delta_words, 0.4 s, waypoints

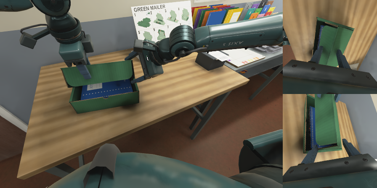R -38 263 381, -68 65 34, -27 -65 71, 80. L -184 230 337, -5 97 24, -24 -24 94, 46. Base. Head -14 46. Camera 396, 0 72 69, 100 0 0

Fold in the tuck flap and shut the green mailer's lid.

R right 17 up 1 away 3 tipaway 0 L left 1 down 6 tipaway 1 close 4 B500500500 E501499
